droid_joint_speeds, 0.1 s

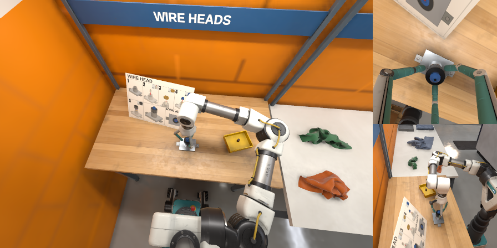R joints 103 24 -87 101 -82 95 -6, 451 24 75, -1 0 -100, -9 -100 0, 52, tips 0 -33 200, 28 16 199, -28 16 200. Torso joints 279. Base. Head 5 62. Camera 127 1 904, 46 4 -89, 9 -100 0

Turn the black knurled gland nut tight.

[-0.12, 0.00, 0.12, -0.08, 0.00, 0.08, -2.12, 0.70, 0.000, 0.000, 0.000, 0.000, 0.000, 0.000, 0.000, 0.000, 0.000, -0.001, 0.000, 0.000, 0.00, 0.00, 0.00]
